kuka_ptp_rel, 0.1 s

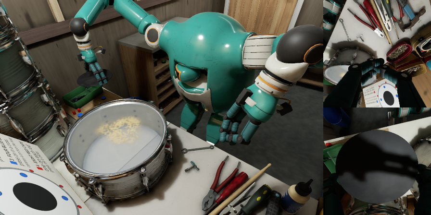R joints 46 124 -24 123 116 -72 -53, 371 -400 953, 3 0 -100, 14 99 0, 126, tips 0 -92 135, 12 90 137, -12 90 136. L joints 132 114 -88 131 -69 72 88, 410 290 1028, 31 -26 -91, 74 67 6, 0, tips 0 -1 139, 12 7 141, -12 1 145. Torso joints 403. Base. Camera 718 377 1378, -55 -54 -64, -65 75 -7

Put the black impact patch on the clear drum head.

R: PTP_REL {A1 -2.34, A2 -5.41, A3 6.33, A4 -0.39, A5 -2.71, A6 -5.28, A7 3.72}
L: PTP_REL {A1 0.00, A2 -0.05, A3 0.00, A4 -0.01, A5 -0.01, A6 0.00, A7 0.03}
